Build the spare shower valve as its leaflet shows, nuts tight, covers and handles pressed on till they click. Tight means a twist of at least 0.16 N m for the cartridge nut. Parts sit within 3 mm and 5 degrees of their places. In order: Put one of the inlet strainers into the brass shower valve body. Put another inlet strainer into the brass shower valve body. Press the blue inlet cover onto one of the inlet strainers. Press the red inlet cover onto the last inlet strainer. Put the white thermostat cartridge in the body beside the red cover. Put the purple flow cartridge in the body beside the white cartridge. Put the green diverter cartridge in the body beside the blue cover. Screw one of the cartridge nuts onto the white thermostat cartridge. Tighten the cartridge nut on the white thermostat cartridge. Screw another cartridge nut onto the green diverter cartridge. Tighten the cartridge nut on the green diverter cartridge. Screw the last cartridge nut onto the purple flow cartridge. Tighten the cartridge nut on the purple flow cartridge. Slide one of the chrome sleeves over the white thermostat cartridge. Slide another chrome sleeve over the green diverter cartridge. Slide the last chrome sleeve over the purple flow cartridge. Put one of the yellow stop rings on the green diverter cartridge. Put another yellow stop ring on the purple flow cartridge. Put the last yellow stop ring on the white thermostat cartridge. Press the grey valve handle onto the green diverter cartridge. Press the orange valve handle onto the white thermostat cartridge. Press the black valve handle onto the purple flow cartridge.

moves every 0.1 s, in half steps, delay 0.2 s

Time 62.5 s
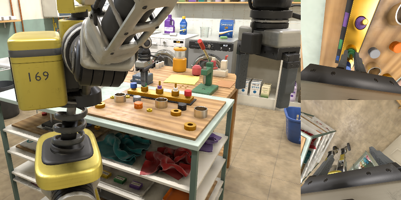C521 R553548378500600500532500405110e506488323 L493607591500600500460500408020e432535556

hold
L500502500500500500540
L500502500500500500540
L500502500500500500532
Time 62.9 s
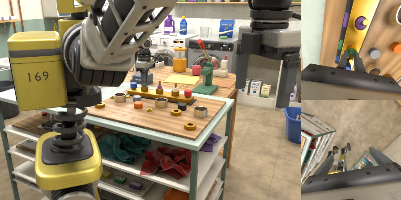C521 R552548378500600500532500405110e506488323 L493607591500600500461500408020e433535556

L500500500
hold
hold
hold
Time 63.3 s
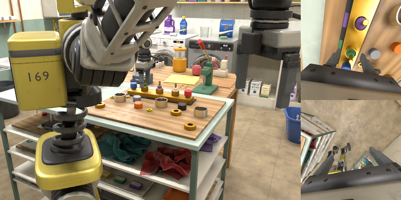C521 R552548378500600500532500405110e506488323 L493607591500600500460500408060e433535556

hold
L500488500
L500466500
L504444490500494500500
L516430472500486500500
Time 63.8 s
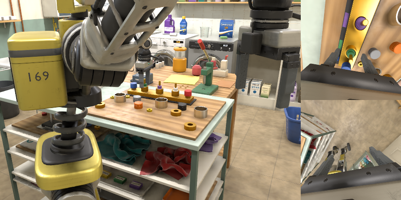C521 R553548378500600500532500405110e506488323 L493606591500600500460500408066e433535556

L530442448500474500500
L544468422500462500500
L553494406500454500500
L555508400498450500500
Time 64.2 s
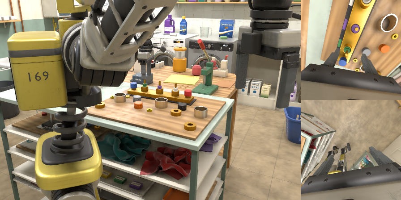C521 R552548378500600500532500405110e506488323 L496594585500600500470500404066e431532556

L553516402498446500500
L553520404498444500500
L553526404498446500500e552508502
L553530404500446500500e560514498
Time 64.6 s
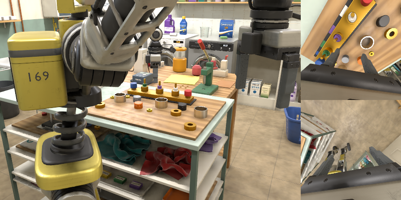C521 R553548378500600500532500405110e506488323 L508594565500600500506500400066e436534556

L553532406500446500500e564520494
L549538408498448500500e568524490
L546542418500454500500e564524488
L538542432500462500500e556526486
